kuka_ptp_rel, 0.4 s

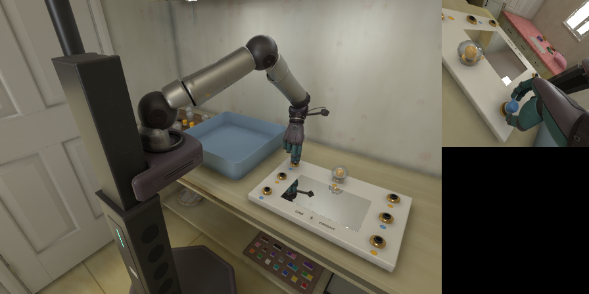R joints 34 67 25 67 136 -86 -20, 503 -257 72, 0 1 -100, -94 -35 0, 36, tips 15 20 124, 24 71 125, 6 72 125, -10 40 61, -22 40 55. Torso joints 707. Base. Camera -309 -584 606, 64 59 -49, 65 -76 -5

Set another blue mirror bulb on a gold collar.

PTP_REL {A1 -1.91, A2 -7.14, A3 2.53, A4 7.82, A5 -2.10, A6 0.17, A7 -2.31}
GRIP(34.8)
SET_ring({ring_x 0.1, ring_y 0.2, ring_z 2.5})
SET_little({little_x 0.5, little_y -0.7, little_z 1.0})
